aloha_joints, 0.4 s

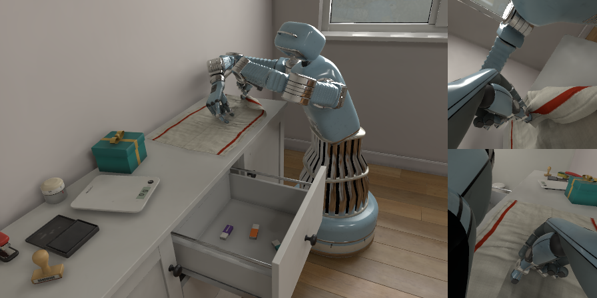R joints 111 58 -63 103 -69 56 -153, 545 97 244, -51 14 -85, 53 83 -18, 15, tips 17 61 127, 16 116 128, 6 69 81, -9 63 71, -20 61 62. L joints -49 139 97 115 150 -48 -79, 451 -37 283, 35 -24 -90, 51 86 -2, 0, tips 19 -80 126, 18 -97 128, 7 -68 75, -9 -63 66, -21 -61 58. Torso joints 93. Camera 699 1405 806, -8 -88 -48, -99 13 -7
[-0.862, 2.425, 1.687, 2.000, 2.617, -0.833, -1.387, 0.00, 0.019, -0.080, 0.126, 0.018, -0.097, 0.128, 0.007, -0.068, 0.075, -0.009, -0.063, 0.066, -0.021, -0.061, 0.058, 1.935, 1.012, -1.097, 1.804, -1.203, 0.976, -2.666, 0.14, 0.017, 0.061, 0.127, 0.016, 0.116, 0.128, 0.006, 0.069, 0.081, -0.009, 0.063, 0.071, -0.020, 0.061, 0.062, 0.093]

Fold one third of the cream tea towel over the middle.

[-0.864, 2.427, 1.688, 1.992, 2.618, -0.838, -1.392, 0.00, 0.017, -0.086, 0.124, 0.019, -0.089, 0.125, 0.008, -0.068, 0.073, -0.009, -0.063, 0.064, -0.020, -0.061, 0.056, 1.941, 1.006, -1.103, 1.795, -1.204, 0.991, -2.663, 0.17, 0.016, 0.062, 0.127, 0.013, 0.127, 0.129, 0.007, 0.068, 0.081, -0.009, 0.063, 0.071, -0.020, 0.061, 0.062, 0.092]
